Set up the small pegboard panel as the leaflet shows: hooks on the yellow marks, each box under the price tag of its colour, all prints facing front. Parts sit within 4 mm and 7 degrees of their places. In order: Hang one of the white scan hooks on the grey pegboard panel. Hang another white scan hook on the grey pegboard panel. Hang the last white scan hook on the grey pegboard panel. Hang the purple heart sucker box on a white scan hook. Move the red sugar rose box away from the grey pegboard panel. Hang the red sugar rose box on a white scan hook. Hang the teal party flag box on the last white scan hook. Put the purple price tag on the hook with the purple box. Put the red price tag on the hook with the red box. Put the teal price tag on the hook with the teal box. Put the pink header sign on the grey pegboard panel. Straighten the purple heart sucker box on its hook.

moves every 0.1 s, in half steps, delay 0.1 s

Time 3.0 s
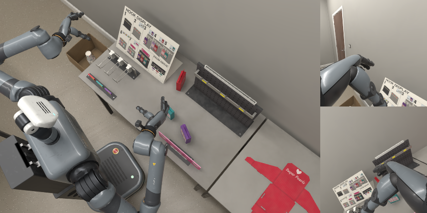C570 R477787355462542583593515535096t517487622i529606624m506607625r482607621e467809229 L399765445560569540532525409096t517513622i529394624m506393625r482393621e292759389

hold
B500500498
B500500491
B500500481
B500500470
R503500497 B500500462
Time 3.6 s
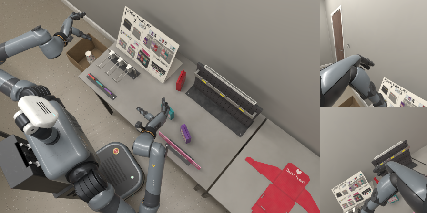C570 R479787353464542584593515532096t517487622i529606624m506607625r482607621e465809227 L402765445561569539530525408096t517513622i529394623m506393625r482393621e294759391

L504500498 B500500454
B500500447
B500500441
B500500435
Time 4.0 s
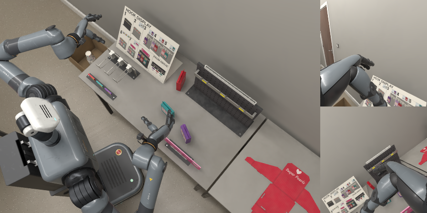C570 R485787339476542588597515520096t517487622i529606624m506607625r482607621e454809216 L421765440566569530517525405096t517513622i529394623m506393625r482393621e307759402

B500500429
R499500497 L501498498 B500500424
B500500421
B500500418
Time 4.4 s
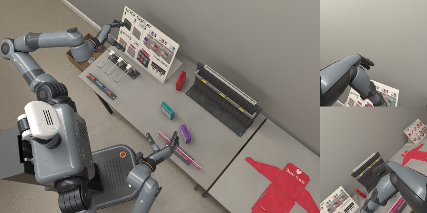C570 R490787316494542591599515499096t517487622i529606624m506607625r482607621e434809202 L449765428571569516498525403096t517513622i529394623m506393625r482393621e329759414

B500500418
L500500500 B500500417
B500500417
B500500420
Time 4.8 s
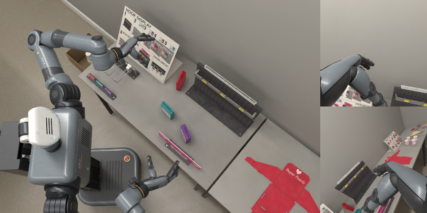C570 R489787288517542589596515475096t517487622i529606624m506607625r482607621e408809191 L478765407573569498474525407096t517513622i529394623m506393625r482393621e358759422

B500500423
B500500427
B500500431
B500500438
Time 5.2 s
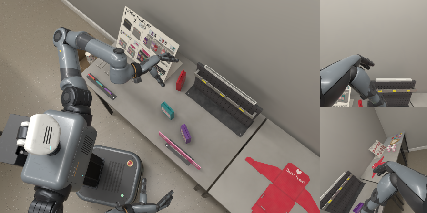C570 R483787262537542583587515454096t517487622i529606624m506607625r482607621e381809187 L499765381570569482453525415096t517513622i529394623m506393625r482393621e386759424

B500500445
R500500502 L498500502 B500500453
B500500460
B500500469
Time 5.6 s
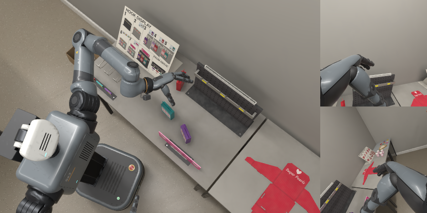C570 R475787245551542576578515439096t517487622i529606623m506607625r482607621e362809188 L511765359566569470439525425096t517513622i529394623m506393625r482393621e407759420

B500500478
R501500502 L499500503 B500500487
B502500495
B511500500
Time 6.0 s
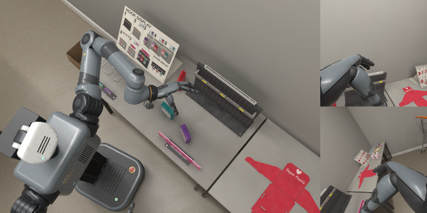C570 R470787238556542572574515434096t517487622i529606624m506607625r482607621e354809190 L514765349564569465434525429096t517513622i529394623m506393625r482393621e415759418

B525500502
B540500501
R515506493 B550500500
B556500500
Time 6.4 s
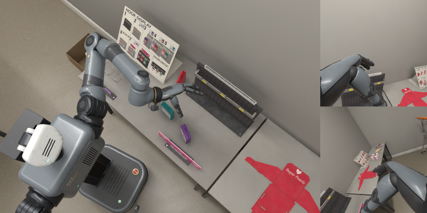C570 R477787235556542571574514434096t517487622i529606624m506607625r482607621e362809185 L521765346564568465434526429096t517513622i529394623m506393625r482393621e423759413

B555500500
B549500500
B538500500
B524500501
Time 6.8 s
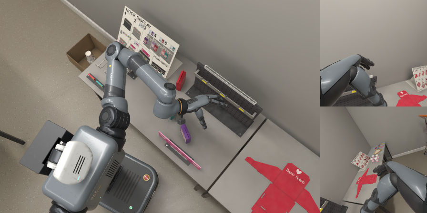C570 R501788223556542572573515434096t517487622i529606623m506607625r482607621e383809174 L544766334563569465434525429096t517513622i529394623m506393625r482393621e444759403

hold
B501500506
B499500513
B500500524
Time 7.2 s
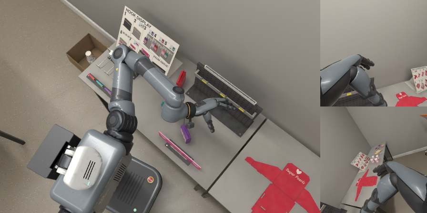C570 R506788220555542572574515434096t517487622i529606623m506607625r482607621e389809171 L549765332564569466434525429096t517513622i529394623m506393625r482393621e449759400

L504502501e492492501 B500500532
B500500540
R502500501 L501500502 B500500547
B500500554
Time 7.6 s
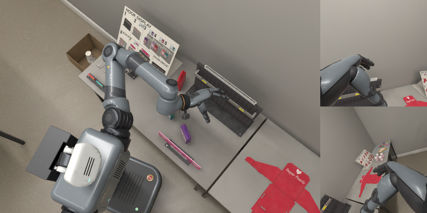C570 R511788229549542577579515441096t517487622i529606623m506607625r482607621e399809170 L544765344567569472441525423096t517513622i529394623m506393625r482393621e438758403

B500500560
L498500502e494494499 B500500566
Le496488496 B500500571
B500500575
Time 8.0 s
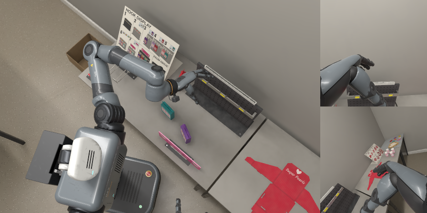C570 R519787248535542584589515456096t517487622i529606623m506607625r482607621e420809169 L531765367571569484455525414096t517513622i529394623m506393625r482393621e416757405

R500500502 B500500578
B500500582
B500500583
B500500584
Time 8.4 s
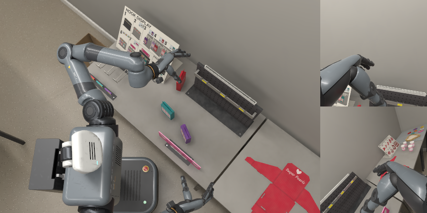C570 R525787274514542590596515478096t517487622i529606623m506607625r482607621e447809174 L509765392573569500476525406096t517513622i529394623m506393625r482393621e387757403

B500500583
B500500582
B500500579
B500500576
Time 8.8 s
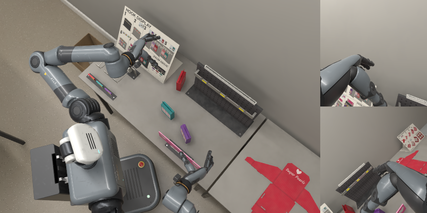C570 R524787302492542591599515502096t517487622i529606623m506607625r482607621e473809186 L479765413570569518500525403096t517513622i529394623m506393625r482393621e359757393

B500500573
B500500568
B500500563
B500500556
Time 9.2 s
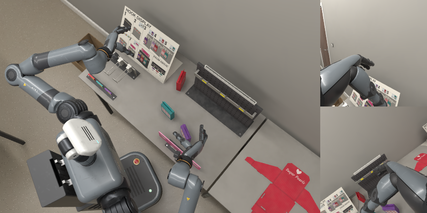C570 R517787326472542586596515524096t517487622i529606623m506607625r482607621e493809202 L449765424564569533522525406096t517513622i529394623m506393625r482393621e336757378

R500500497 B500500549
B500500541
L501500499e503508506 B500500533
R501500499 L503500500e504506507 B500500526
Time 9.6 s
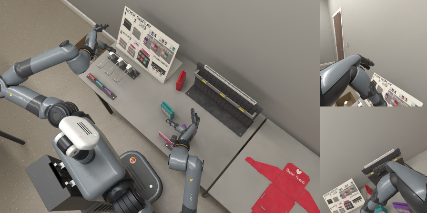C570 R510787341459542581591515538096t517487622i529606623m506607625r482607621e505809215 L427765428559569543536525410096t517513622i529394623m506393625r482393621e323757366

L503500500e503504506 B500500518
R503500497 L503500500e501514507 B500500509
hold
L502500499
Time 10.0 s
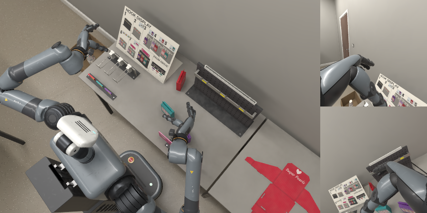C570 R506787347454542579589515544096t517487622i529606623m506607625r482607621e508809220 L419765429556569546541525412096t517513622i529394623m506393625r482393621e319759362

R500500500
hold
hold
hold
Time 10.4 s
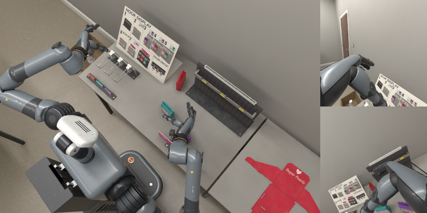C570 R507787347454542579589515543096t517487622i529606623m506607625r482607621e508809220 L420765429556569546541525412096t517513622i529394623m506393625r482393621e319759362

R500506500 L500506500
R500520500e499518498 L500520500e500518500
R500536500e500536500 L500536500e500536500
R500544500e500544500 L500544500e500544500
R500542500e500542500 L500542500e500542500
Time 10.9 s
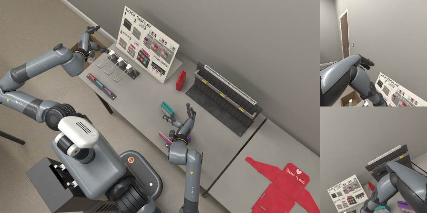C570 R507792346455542579589515543096t517487622i529606623m506607625r482607621e507813220 L420770429556569546541525412096t517513622i529394623m506393625r482393621e319763362

R500534500e503540503 L500536500e501542502
R500518500e504526505 L502518499e501526502
hold
L500500500
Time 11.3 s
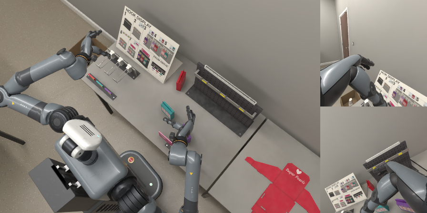C570 R507799347455542579589515543096t517487622i529606623m506607625r482607621e508821220 L420777429556569546541525412096t517513622i529394623m506393625r482393621e319771362

hold
hold
hold
Lm500503500
Lm500519498r501513502
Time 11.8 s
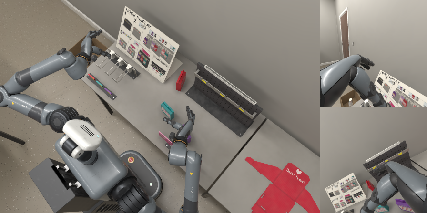C570 R507799347455542579589515543096t517487622i529606623m506607625r482607621e508821220 L420777429556569546541525412096t517513622i529394623m506393625r482393621e319771363

Lm500547484r504545493
Li500501500m500555461r505560469
Lm500539456r503547451
Lm500515469r501521456
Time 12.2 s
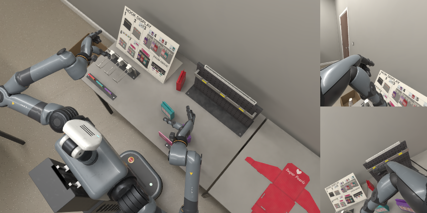C570 R507799347455542579589515543096t517487622i529606623m506607625r482607621e508821220 L420777429556569546541525412078t517513622i529395624m506441607r486439612e319771362

hold
Lm500500496r500500492
Lr500500497
R511500491499500498500
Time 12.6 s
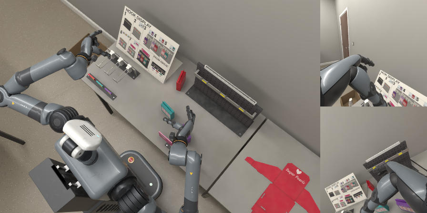C570 R507799347455542579589515543096t517487622i529606623m506607625r482607621e508821220 L420777429556569546541525412071t517513622i529395624m506456576r487460568e319771362

R527502479496500498500 Lt500499500i500503501r500500499
R533502474495500497500 L497500500497496497500t500495501i499506501
R533502474495500497500 L494498502496492493500t500493502i499506501e502514509
R527502479496500498500 L492498507494486487500t500489502i499509501e506522516
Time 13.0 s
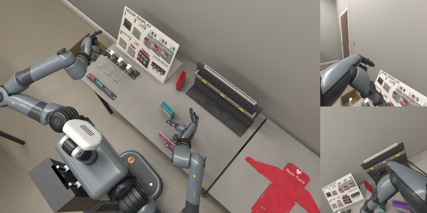C570 R511799343455544578589515543096t517487622i529606623m506607625r482607621e507818217 L420777429556569546542524413068t517512622i529398624m506456575r487460567e319771363

R519502486496500498500 L491498511490480479500t500488501i499512500e512524524
R526502481497502497500 L488500510488476476500i499512500e516528528
R539502466495502497500e485496476 L486500512486474478500i499511500e516528531
R555502447493502495500e475492468 L487500509486474478500t500495498i499512500
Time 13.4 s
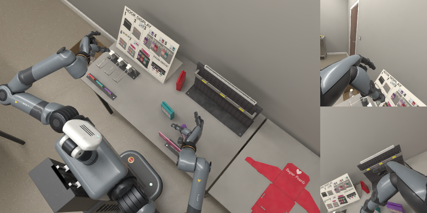C570 R517800339456547577589514542096t517487622i529606623m506607625r482607621e506816213 L418776431559564550556512418047t517497625i527412625m506456575r487460567e321776367

R569504433492502494500e469490464 L488500508486474475500t500491499i499512500
R575504425492504494500e466492463 L488500505486474475500t500489500i500505500
R575502422492504494500e467496471 L488500505485474476500t500489500i500504500
R575502422493504492500e469498476 L487502506483474475500t500497500i500506499m500500499
